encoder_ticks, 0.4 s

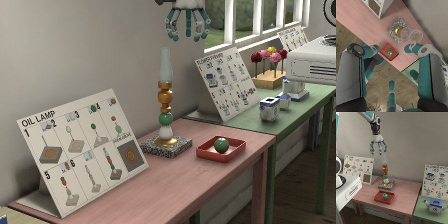R joints 1 21 101 0 57 100, 590 -9 438, 1 0 -100, -19 -98 -1, 99, tips 0 -57 146, 55 -18 146, 33 46 147, -34 47 147, -55 -18 146. Torso joints 891. Camera -245 1483 687, 50 -81 -29, -85 -52 -1
2062,2287,3199,2052,2698,3183,99,0,-57,146,55,-18,146,33,46,147,-34,47,147,-55,-18,146,891

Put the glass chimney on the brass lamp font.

2062,2232,3275,2053,2682,3183,100,0,-58,147,55,-18,146,34,47,147,-34,47,147,-56,-18,146,891
